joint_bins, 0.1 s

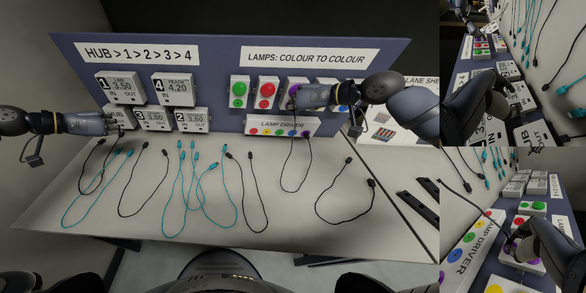R joints 80 71 -69 107 97 -45 -69, 591 -269 1025, 74 -4 -67, 6 100 0, 1, tips 18 37 123, 17 61 125, 7 45 63, -10 43 56, -22 42 52. L joints 42 88 -41 103 130 -46 -113, 529 383 969, 74 -5 -67, 7 100 0, 17, tips 15 -24 124, 15 -70 125, 6 -43 74, -10 -40 66, -21 -40 59. Torso joints 616. Base. Head 0 48. Camera 126 1 1326, 67 0 -74, 0 -100 0

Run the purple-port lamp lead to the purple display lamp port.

128 128 128 128 128 128 128 0 128 128 128 128 128 128 128 128 128 128 128 128 128 128 128 128 128 128 128 128 128 128 45 128 128 128 128 128 128 128 128 128 128 128 128 128 128 128 128 128 128 128 128 128
